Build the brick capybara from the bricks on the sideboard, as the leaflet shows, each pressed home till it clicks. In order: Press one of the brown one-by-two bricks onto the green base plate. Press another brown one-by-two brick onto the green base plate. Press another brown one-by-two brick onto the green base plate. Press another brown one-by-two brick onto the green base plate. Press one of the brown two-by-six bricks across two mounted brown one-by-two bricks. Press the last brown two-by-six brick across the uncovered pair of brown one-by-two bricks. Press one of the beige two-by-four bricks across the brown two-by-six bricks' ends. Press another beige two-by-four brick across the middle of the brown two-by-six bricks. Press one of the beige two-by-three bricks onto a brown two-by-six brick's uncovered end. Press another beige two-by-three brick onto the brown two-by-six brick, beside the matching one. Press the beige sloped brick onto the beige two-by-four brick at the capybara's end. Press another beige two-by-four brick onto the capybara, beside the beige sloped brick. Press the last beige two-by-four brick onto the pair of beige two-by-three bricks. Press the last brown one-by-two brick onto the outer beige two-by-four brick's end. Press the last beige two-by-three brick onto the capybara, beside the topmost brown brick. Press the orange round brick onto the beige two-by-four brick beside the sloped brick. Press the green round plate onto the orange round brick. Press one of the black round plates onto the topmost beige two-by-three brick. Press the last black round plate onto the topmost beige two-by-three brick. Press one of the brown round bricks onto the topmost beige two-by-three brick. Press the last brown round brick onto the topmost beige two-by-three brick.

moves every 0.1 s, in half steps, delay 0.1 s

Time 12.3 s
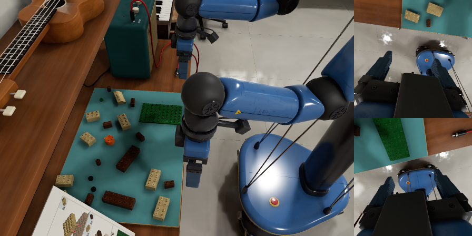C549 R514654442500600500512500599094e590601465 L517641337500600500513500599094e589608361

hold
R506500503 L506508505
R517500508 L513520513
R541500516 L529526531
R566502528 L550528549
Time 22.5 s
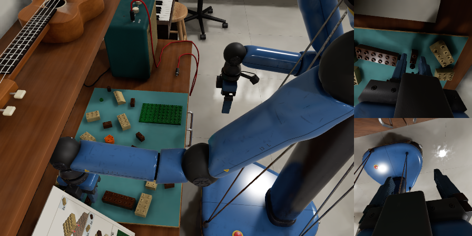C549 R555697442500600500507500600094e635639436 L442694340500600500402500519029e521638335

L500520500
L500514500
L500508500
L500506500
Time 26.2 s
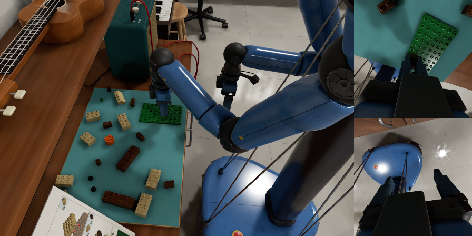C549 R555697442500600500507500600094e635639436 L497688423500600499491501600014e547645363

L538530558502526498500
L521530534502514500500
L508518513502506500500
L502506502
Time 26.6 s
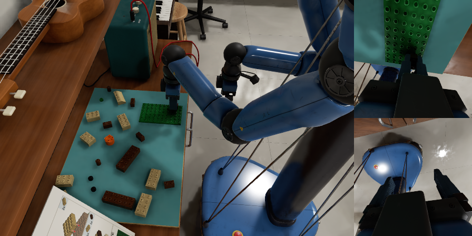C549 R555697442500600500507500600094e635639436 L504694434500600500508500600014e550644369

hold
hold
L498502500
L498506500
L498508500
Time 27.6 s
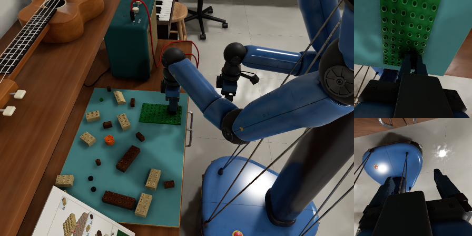C549 R555697442500600500507500600094e635639436 L504696434500600500508500600014e550644368

L500504500
L500508500
L500512500
L500512500
L500512500
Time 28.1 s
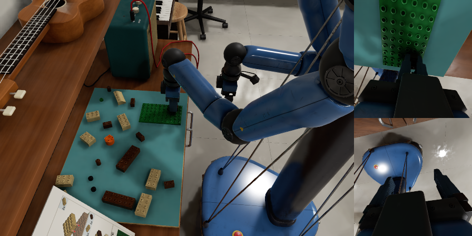C549 R555696442500600500507500600094e635638436 L504697434500600500508500600014e549643368

hold
L500510500
L500504498
L500502498
hold
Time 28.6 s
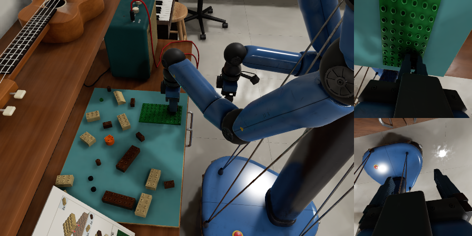C549 R555697442500600500507500600094e635639436 L504697434500600500508500600014e550644368

hold
L500500500500500500515
hold
hold
hold
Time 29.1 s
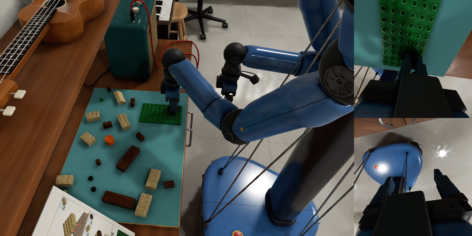C549 R555697442500600500507500600094e635639436 L504697434500600500508500600021e550644368

hold
hold
L500498500
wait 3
L500474500
L500452498
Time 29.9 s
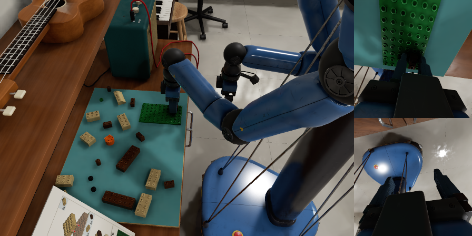C549 R555697442500600500507500600094e635639436 L504696434500600500508500600029e550644368

L500456488498498500500
L500472472498496500500
L499486441500494500500
L497496411500490500500
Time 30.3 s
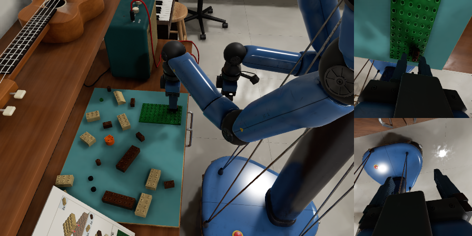C549 R555697442500600500507500600094e635639436 L504688431500600500507500600029e550644367

L497506388500488500500
L496512380500488500500
L497514386498488500500
L499516401498488500500
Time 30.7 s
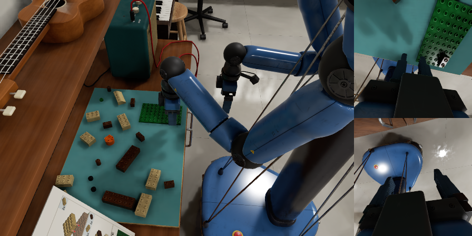C549 R555697442500600500507500600094e635639436 L503689408500600501498499600029e556651352

L498514431498492500500
L498510461498496500500
L498504484
hold
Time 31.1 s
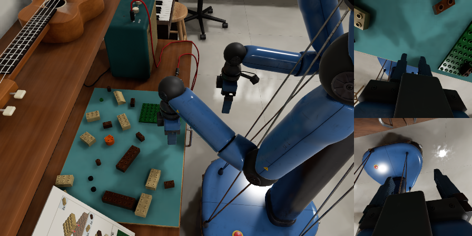C549 R555697442500600500507500600094e635639436 L503692392500600500492500600029e562653343

L500500500
hold
hold
R500496500
R500492500e500494500 Le502494498
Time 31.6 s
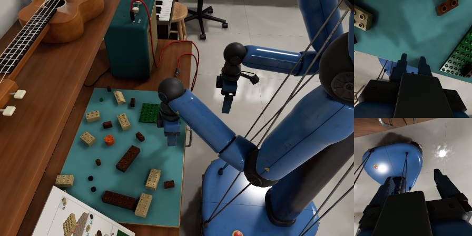C549 R555696442500600500507500600094e635639436 L503692392500600500492500600029e562653343

R500492500e500492500
hold
hold
hold
L500498490500498500500
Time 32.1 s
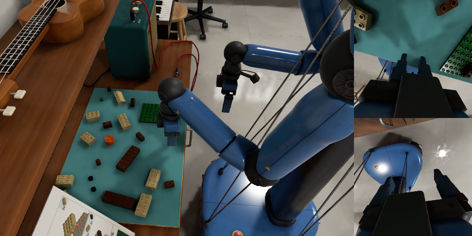C549 R555695442500600500507500600094e635638436 L503692392500600500492500600029e562652342

L500498474500496500500
L498498445500494500500
L498498417500492500500
L497496398500488500500
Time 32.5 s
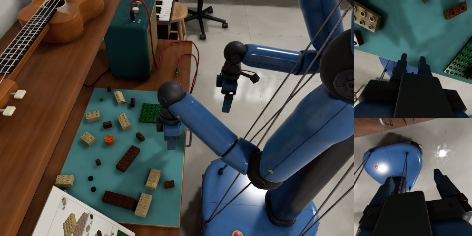C549 R555695442500600500507500600094e635638436 L502691385500600500489500599029e565653340

L497496388500486500500
L498496394500488500500
L498498409500490500500
L498498435
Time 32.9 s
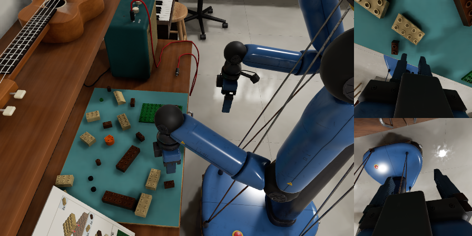C549 R555695442500600500507500600094e635638436 L502691362500600501480499598029e573654333

L499498464498496500500
L500498484
hold
hold
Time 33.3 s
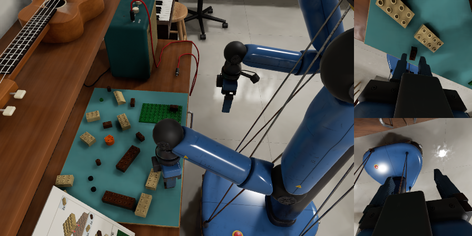C549 R555695442500600500507500600094e635638436 L502690353500600501477499597029e576654332

hold
L498518502500502502500
L498534502500504502500
L500532500
